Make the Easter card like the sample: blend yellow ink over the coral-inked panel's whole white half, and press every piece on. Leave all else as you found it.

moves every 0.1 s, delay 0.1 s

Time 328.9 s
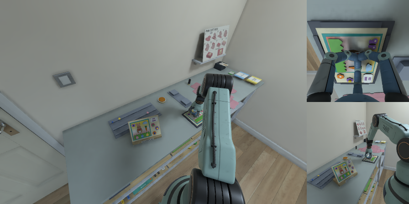C543 R589686405501600501493499600000t500493632i507503633m493503633e565568342

Rt500507496i489494493m511494493
Rt500512492i484491487m517491487
Rt500514490i481490483m519490483
R500503499t500513490
R499497499i482490484m518490484
R499494499
hold
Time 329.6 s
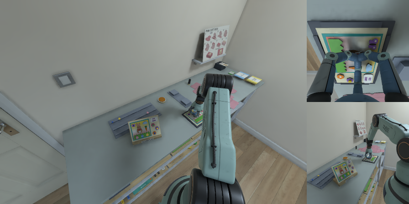C543 R588685405500600500493500600000t500494632i506503632m495503632e565567341

hold
hold
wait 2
R500498500t500510492i485491486m516491486
R499495501t500500496i495498493m505498493
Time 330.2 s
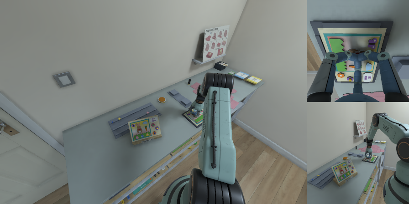C543 R588685405500600500493500600000t500494632i506503633m495503632e565567341

R492490501t500489500i507505499m493505499
R481486500t500486501i512507501m488508501
R463490500t500488503i511507502
R448496501
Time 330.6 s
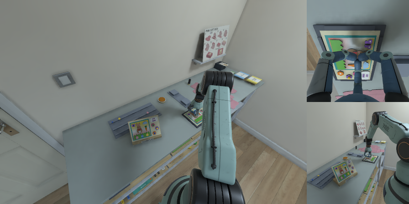C543 R582680405500600501493500600015t500483632i513508632m488508632e559562340

R440500501500500501500t500499500i503502500
R438500501m499500500
R438500501i499500500
R439500502
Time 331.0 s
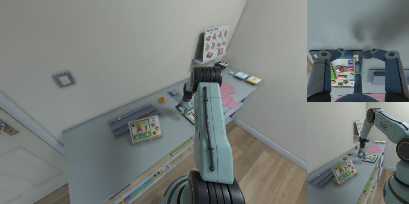C543 R556680406500600500493500600024t500480632i517511633m483511633e545559341

R439500501501500501500t500501500i499499500m501499500
R439500501
R439500500
R440501500
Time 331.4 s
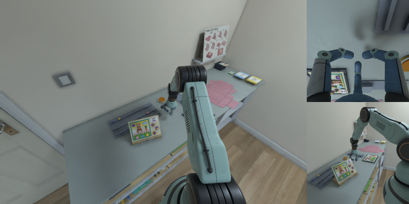C543 R529679406500600501493498600022t500481632i517510633m483510633e530559340

R439501499
R438500497
R438500494501500501500
R439500492
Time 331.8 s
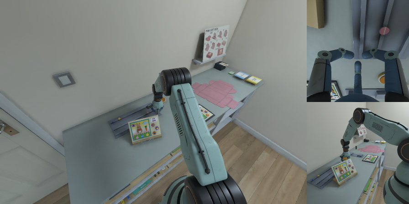C543 R501680405499600501493499600022t500481632i517510633m484510633e516562339

R440500490
R440500487
R440500486500501501500
R440500486
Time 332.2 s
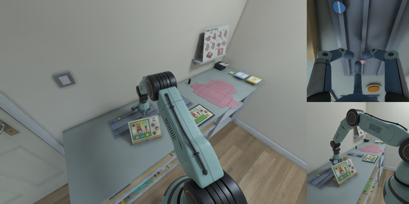C543 R474680400499600502494498600022t500481632i517510633m484510633e502566335

R441501486501500501500
R440500486
R441500485
R441500486500500501500
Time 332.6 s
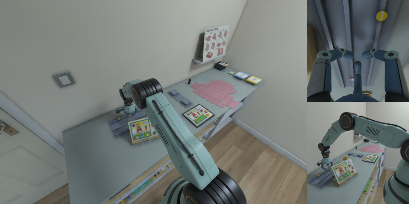C543 R448679394498600503494497600022t500481632i517510633m484510633e489573330

R442500487
R445500487
R456501489501500501500
R469501492
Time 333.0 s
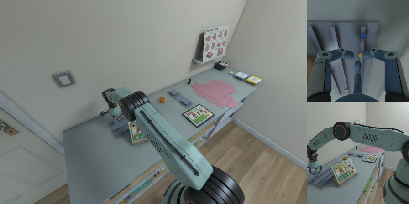C543 R423679388498600503494497600022t500481632i517510633m484510633e478587326

R484500497
R495500500
R500500500
hold
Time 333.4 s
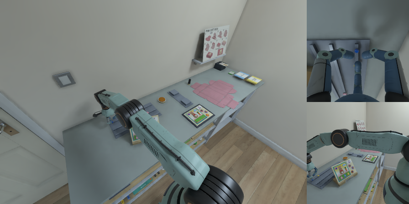C543 R417680386497600503494497600022t500481632i517510633m484510633e477591325

hold
hold
hold
R501509500499500500500
R501517499
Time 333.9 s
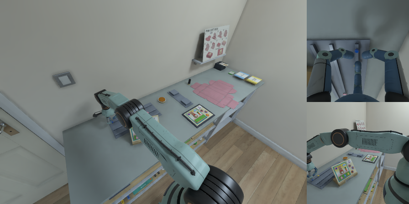C543 R417680387497600503494497600022t500481632i517510633m484510633e477592325

R501518499
R500514500
R500508500
hold
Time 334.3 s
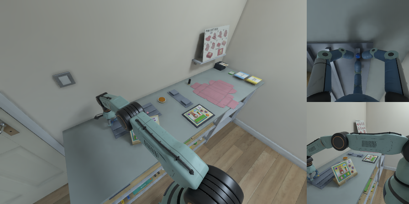C543 R417687386497600502494498600022t500481632i517510633m484509633e476597325

hold
Rt500504500i496497500m504497500
hold
Rt500504500i496497500m504497500
